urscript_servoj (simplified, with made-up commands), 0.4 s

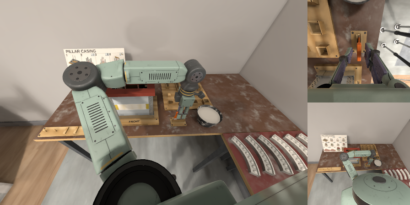R joints -22 108 82 122 71 87 4, 518 -264 82, 0 0 -100, -96 26 0, 34. Torso joints 612. Base. Head -17 47. Camera 232 -24 529, 65 -20 -73, -30 -95 0
servoj([-0.3835, 1.8795, 1.4248, 2.1379, 1.2354, 1.5246, 0.0670])
rq_move(183)
set_torso([0.612])
set_base([0.000, 0.000, 0.0000])
set_head([-0.3021, 0.8187])

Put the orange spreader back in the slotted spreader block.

servoj([-0.4002, 1.9538, 1.2828, 2.0905, 1.0996, 1.6135, 0.0795])
rq_move(128)
set_base([0.000, 0.000, -0.0001])
